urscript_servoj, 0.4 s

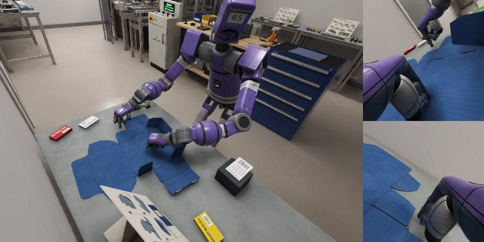R joints 48 26 -18 95 4 -57 35, 630 -242 25, 33 0 -94, 93 -17 33, 0, tips 21 44 80, 17 48 125, 6 43 75, -10 40 66. L joints 76 22 -54 69 83 -46 -44, 605 -4 15, 12 -27 -95, -41 86 -30, 0, tips 21 -44 80, 18 -46 124, 6 -44 74, -10 -40 67. Torso joints 411. Base. Camera 1041 478 739, -63 -45 -63, -65 76 10
servoj([0.8462, 0.4478, -0.3228, 1.6594, 0.0711, -0.9868, 0.6183]) # right
rq_move(255) # right
set_thumb([0.021, 0.044, 0.080]) # right
set_index([0.017, 0.048, 0.125]) # right
set_middle([0.006, 0.043, 0.075]) # right
set_ring([-0.010, 0.040, 0.066]) # right
servoj([1.3227, 0.3890, -0.9352, 1.2112, 1.4557, -0.7985, -0.7750]) # left
rq_move(255) # left
set_thumb([0.021, -0.044, 0.080]) # left
set_index([0.018, -0.046, 0.124]) # left
set_middle([0.006, -0.044, 0.074]) # left
set_ring([-0.010, -0.040, 0.067]) # left
set_torso([0.411])
set_base([0.000, 0.000, 0.0000])

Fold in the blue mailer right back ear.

servoj([0.8314, 0.4378, -0.3251, 1.6030, 0.0856, -0.8995, 0.6614]) # right
set_thumb([0.021, 0.044, 0.081]) # right
set_index([0.018, 0.048, 0.125]) # right
servoj([1.3172, 0.3766, -0.9426, 1.1790, 1.4526, -0.7968, -0.7943]) # left
set_index([0.017, -0.052, 0.126]) # left
set_ring([-0.010, -0.040, 0.066]) # left
